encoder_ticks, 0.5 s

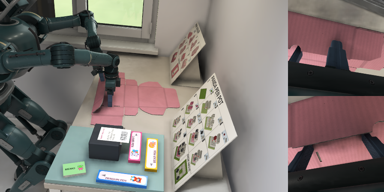R joints 106 16 -120 82 -69 68 -122, 505 -69 795, 0 0 -100, -1 100 0, 100. L joints 97 28 -98 108 -97 82 -99, 449 68 833, 21 1 -98, -1 100 1, 0. Torso joints 257. Base. Camera 587 -1276 1534, 6 86 -51, 100 -2 8
3258,2229,680,2984,1259,2824,655,100,3155,2364,935,3272,944,2983,919,0,257,0,0,2048

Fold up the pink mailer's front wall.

3242,2219,670,2973,1254,2820,653,100,3188,2448,887,3521,818,2984,1099,0,255,0,0,2048
